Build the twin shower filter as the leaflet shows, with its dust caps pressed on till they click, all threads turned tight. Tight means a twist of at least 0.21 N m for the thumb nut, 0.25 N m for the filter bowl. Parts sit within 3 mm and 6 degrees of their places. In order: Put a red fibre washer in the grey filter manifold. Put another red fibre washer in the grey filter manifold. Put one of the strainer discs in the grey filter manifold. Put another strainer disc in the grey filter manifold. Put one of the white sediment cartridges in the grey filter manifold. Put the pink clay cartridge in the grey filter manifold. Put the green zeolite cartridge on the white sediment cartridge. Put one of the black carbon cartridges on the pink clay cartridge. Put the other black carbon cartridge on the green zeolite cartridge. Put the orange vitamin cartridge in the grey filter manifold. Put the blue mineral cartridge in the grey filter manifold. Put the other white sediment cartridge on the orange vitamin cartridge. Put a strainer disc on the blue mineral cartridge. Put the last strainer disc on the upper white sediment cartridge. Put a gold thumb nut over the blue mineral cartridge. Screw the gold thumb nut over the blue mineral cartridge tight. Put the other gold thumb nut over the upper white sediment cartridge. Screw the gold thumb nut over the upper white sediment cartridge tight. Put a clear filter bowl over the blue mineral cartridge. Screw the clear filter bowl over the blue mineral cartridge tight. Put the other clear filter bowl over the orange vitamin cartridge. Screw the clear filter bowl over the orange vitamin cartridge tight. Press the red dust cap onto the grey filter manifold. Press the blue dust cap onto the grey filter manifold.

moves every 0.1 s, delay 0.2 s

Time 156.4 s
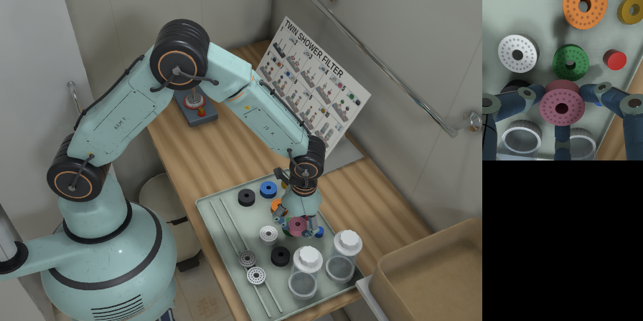C548 R536758432501600500599499512041t500471646i524514646m475514646e473638440

R478469539500487501500
R477471541500486501500
R476474543501484501500
R475477544501484501500
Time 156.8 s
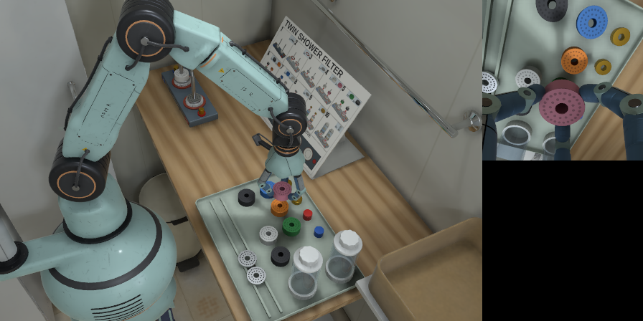C548 R524742451500600499594500534041t500471646i524514646m475514646e455627450

R475480545500484501500
R475482546500483500500
R474485548501483500500
R474488548501483501500
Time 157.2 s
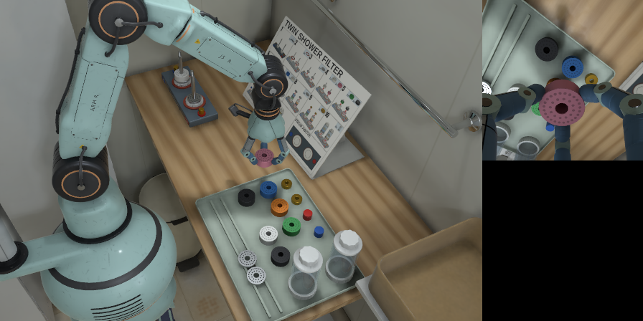C548 R514733468500600499585500553041t500471646i524514646m475514646e445623454

R474490548501482501500
R474493548501483501500
R474495549501483501500
R474496549500483501500
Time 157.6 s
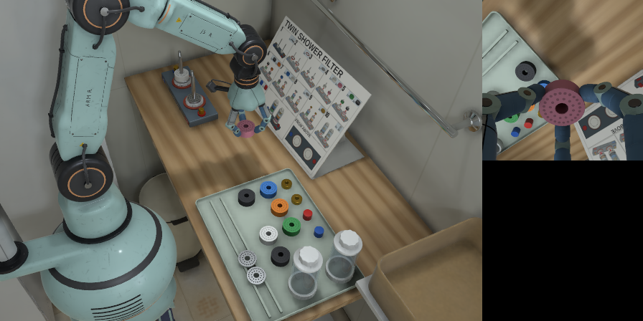C548 R503728488500600500568500574041t500471646i524514646m475514646e435621458

R474497549500483500500
R473499549501484500500
R474500548501484501500
R474502548501485501500
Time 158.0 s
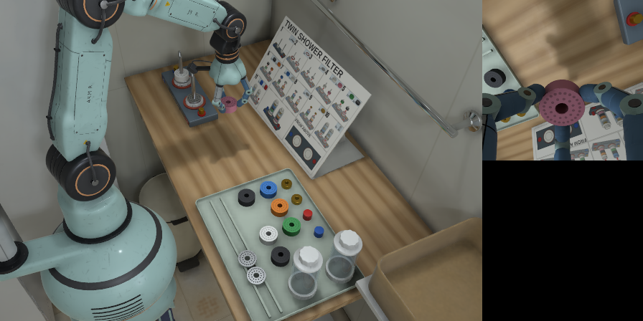C548 R491727510500600499547501588041t500471646i524514646m475514646e430622463

R473503550501486501500
R473503548501487501500
R473503548501487500500
R474505547501488500500m515491494
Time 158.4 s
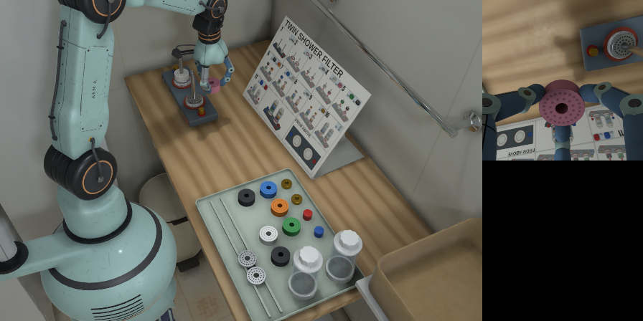C548 R478727531500600499526501597041t500471646i524514646m475514646e429624471

R476506543500491501500
R480505537500494501500
R485505526501496500500
R490504517
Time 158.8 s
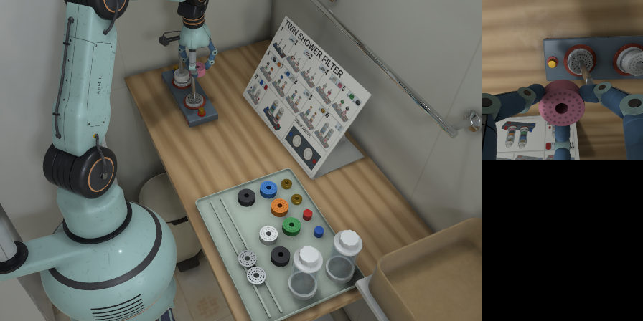C548 R467729550499600499510502599041t500471646i524514646m475514646e429629481

R496503508
R499501503
hold
hold
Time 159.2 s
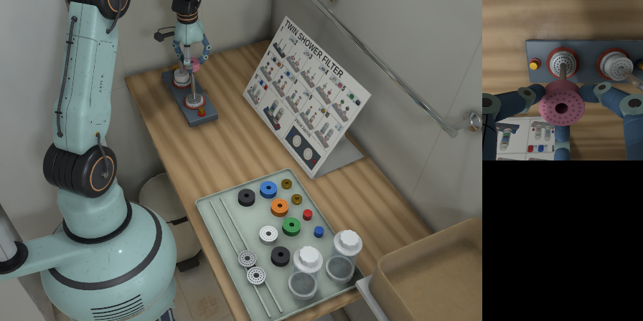C548 R463731557500600499508501600041t500471646i524514646m475514646e428633486

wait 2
R500506500
R499512500
R499515500
R500517500
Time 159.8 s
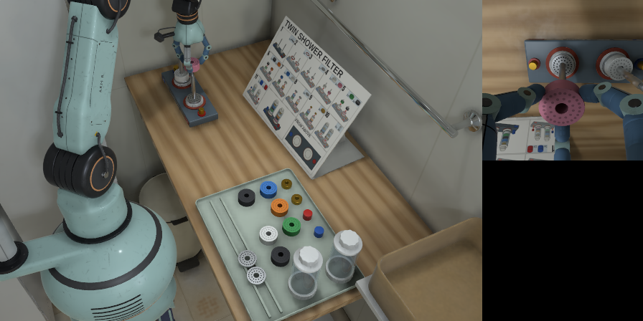C548 R463732557500600500508500600041t500471646i524514646m475514646e428633486

R500523500
R500528500
R500530500
R500531500
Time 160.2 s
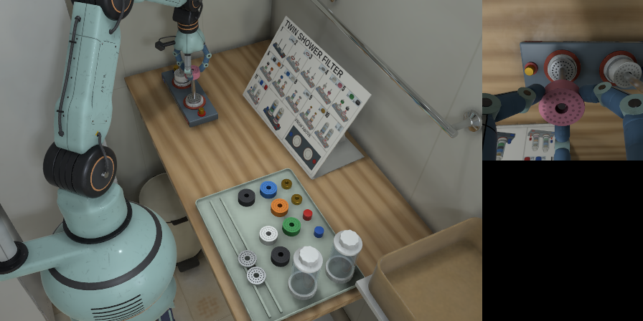C548 R463740557500600500508500600041t500471646i524514646m475514646e429635489

R500531500
R500530500
R499523500
R499516500
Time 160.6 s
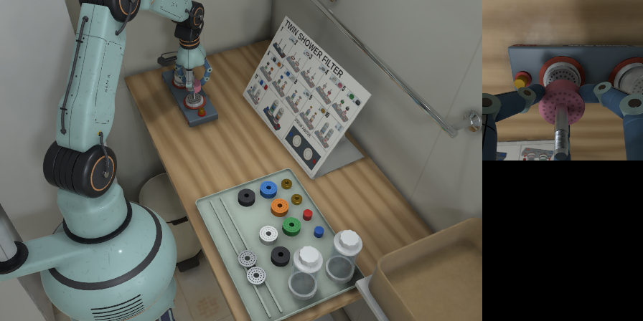C548 R463754557500600499508501600041t500471646i524514646m475514646e432640494

R500507500
hold
hold
R500500500
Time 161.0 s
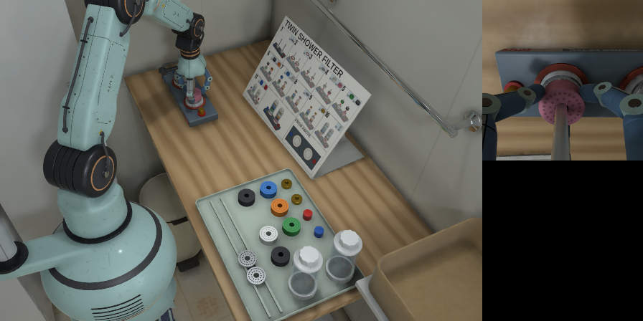C548 R463761557500600500508500600041t500471646i524514646m475514646e433643497

Rt500509497i489493496m512494496
Rt500503499i496497499m504498499
Rt500499500i501501500m499500500
Rt500497500i503502500m497501500
Rt500495500i504502500m496502500
Rt500492500i507504500m493504500
Rt500495500
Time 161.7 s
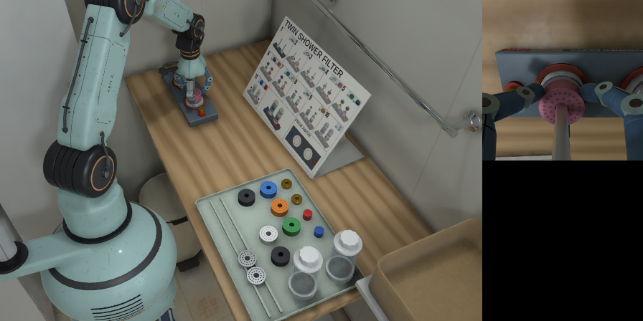C548 R463761556500600500508500600045t500469646i526515646m473515646e433643497

Rm496503500
R500499500
R500491500
R500481500
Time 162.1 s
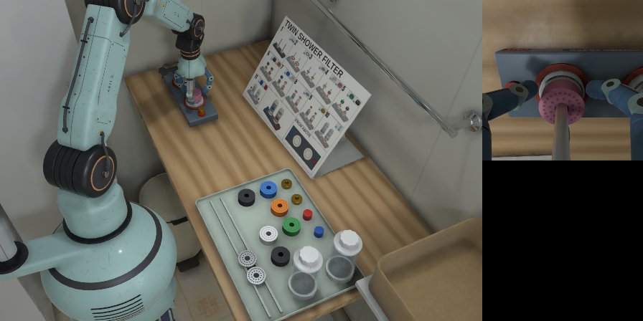C548 R463761556500600500508500600059t500462646i532519646m467519646e433643497

R500473500
R500468500
R500466500
R501465499
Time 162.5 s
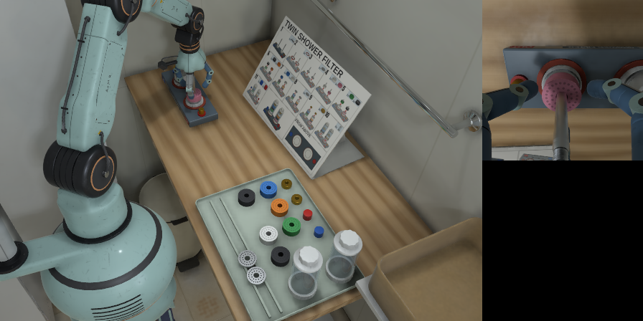C548 R463752557500600500508500600060t500462646i533519646m467519646e431638493

R502465497
R504465492
R510467479
R517472466
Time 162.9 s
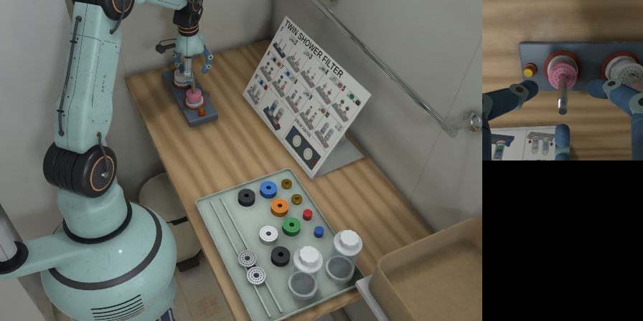C548 R463739556500600500508500600060t500462646i533519646m467519646e429634488

R522482457500501500500
R524491453
R526500451
R527508453
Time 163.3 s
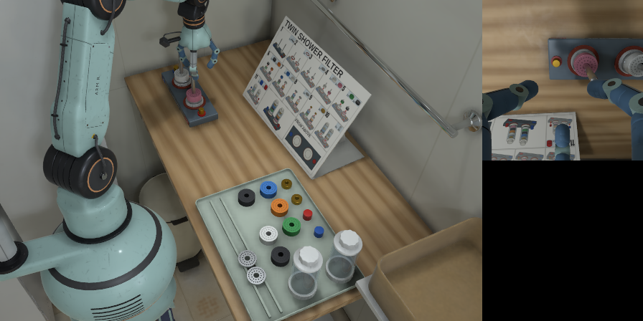C548 R470727543500600500508500600060t500462646i533519646m467519646e428627477

R528514454
R528517455499501500500
R528520456
R528521456
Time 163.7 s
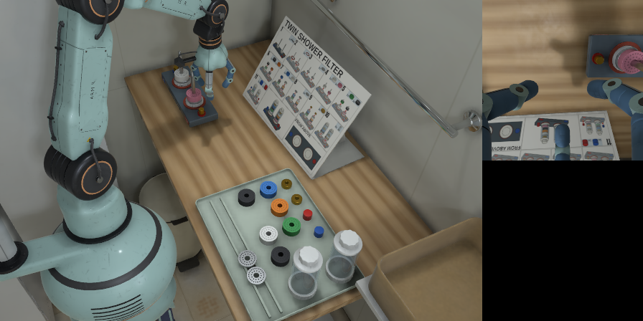C548 R484730520499600501509499600060t500462646i533519646m467519646e431623467

R527521457499500499500
R527521457
R527521457
R528520455499501499500
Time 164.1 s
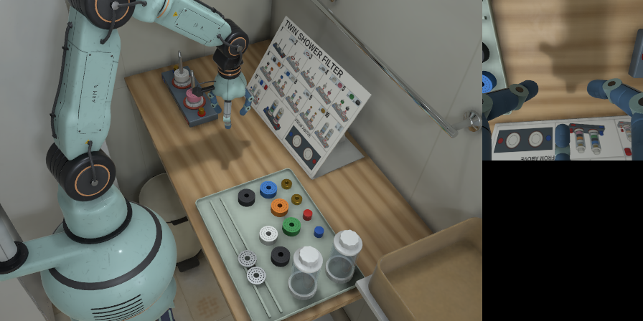C548 R494738503499600501509500600060t500462646i533519646m467519646e436624465

R527519456
R527519455
R528519454
R528518455
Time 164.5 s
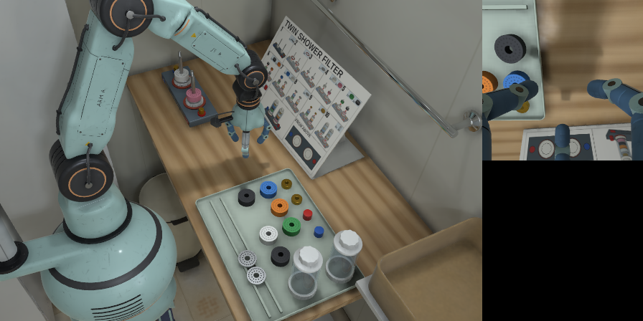C548 R506747484499600500510500599060t500462646i533519646m467519646e446626462

R527517455500501499500
R527517455
R526516455
R527516455
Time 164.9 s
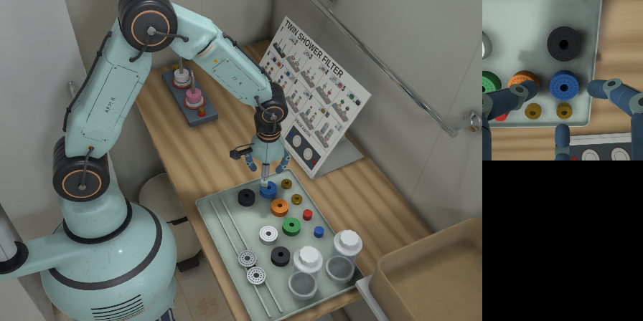C548 R520756462500600501511499599060t500462646i533519646m467519646e461632454

R524515458
R520513463499501500500
R514510474
R510507484
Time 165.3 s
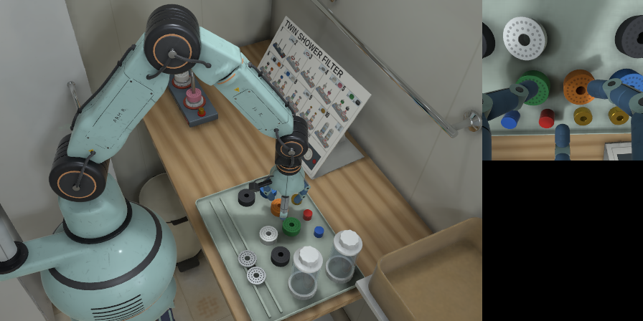C548 R530762445500600501511499599060t500462646i533519646m467519646e470636448

R505504493
hold
hold
R500500500
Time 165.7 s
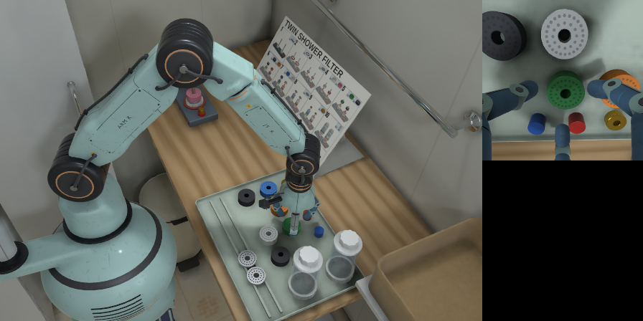C548 R535765437500600500512500599060t500462646i533519646m467519646e475640443

hold
R498503500500501500500
R496507501500503500500
R496510501
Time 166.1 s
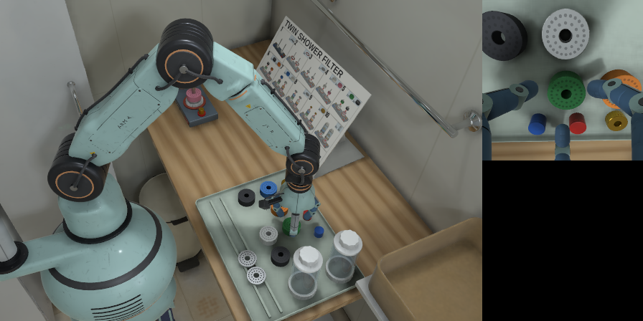C548 R535765437500600500512500599060t500462646i533519646m467519646e475640443

R498512501
R500512500500501500500
R501510500
R501506500
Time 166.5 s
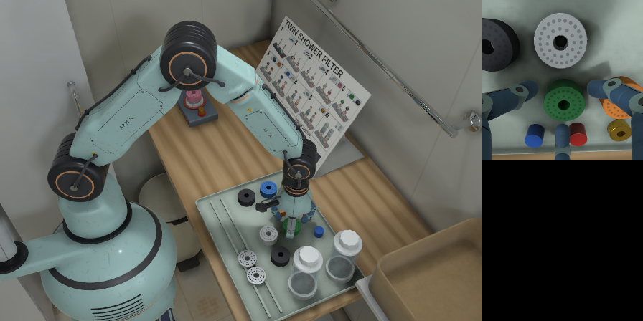C548 R534770437500600500515500599060t500462646i533519646m467519646e477641444

hold
hold
hold
Rt500504500i496498500m504498500
hold
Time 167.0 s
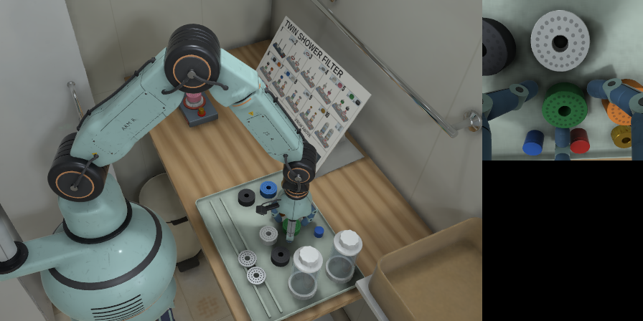C548 R534772437500600500515500599060t500462646i533519646m467519646e478643444

Rm504498500
Rt500504500i496498500m504498500
Ri496498500m504498500
Rt500504500m504498500
Rt500504500i499500500m501499500
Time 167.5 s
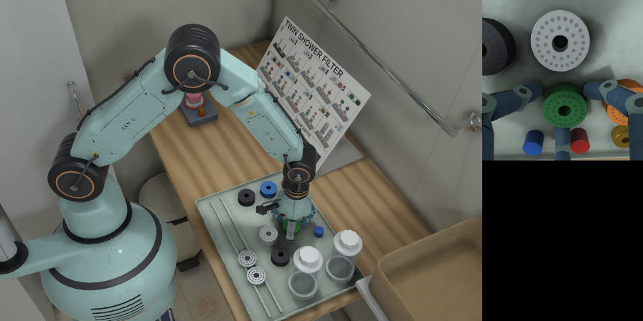C548 R534772437500600500515500599049t500468646i528517646m471517646e478643444

Ri501500500m499500500
Rt500504501
Rt500499500i499499499m502499499
Rt500504499i492496498m509495498
Rt500509496i486492495m515492495
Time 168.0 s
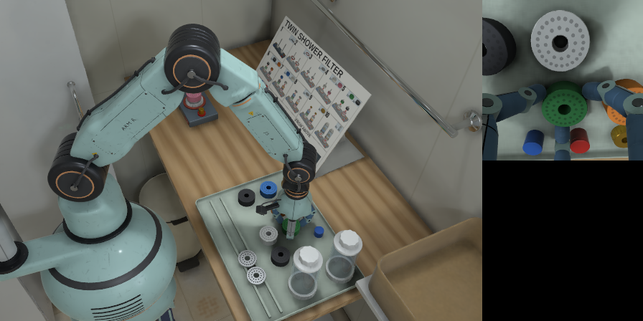C548 R534772437500600500515500599046t500472646i528516646m472516647e478643444

Rt500512495i483490493m518490493
Rm517491493
Ri484492494
hold
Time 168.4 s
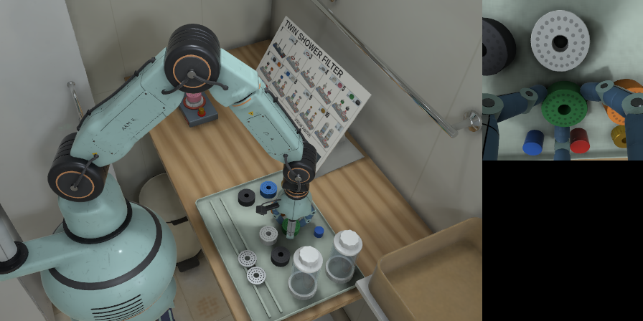C548 R534772437500600500515500599042t500473646i527514646m474514646e478643444

hold
R499492501
R498484503
R493477511
R487473522
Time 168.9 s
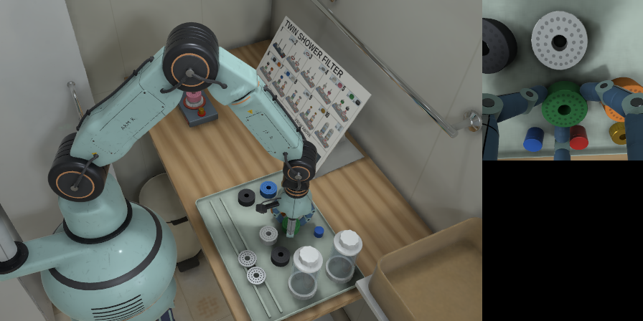C548 R534770437500600500515500599042t500474645i527514646m474514646e477642444

R481474534500499500500
R478477541
R476481543
R475483544
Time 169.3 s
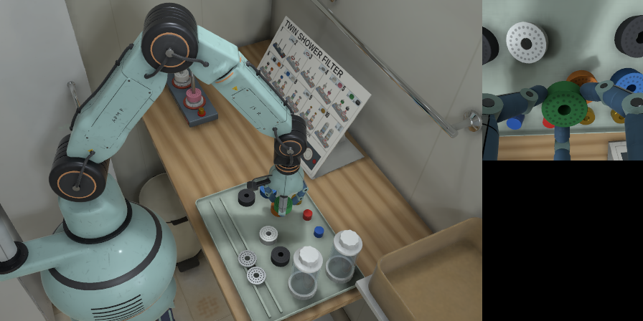C548 R527759448500600500514500599042t500474645i527514646m474514646e468635448

R475485545t500510497i483493494
R475486545500499501500
R475487545
R475487546501499500500
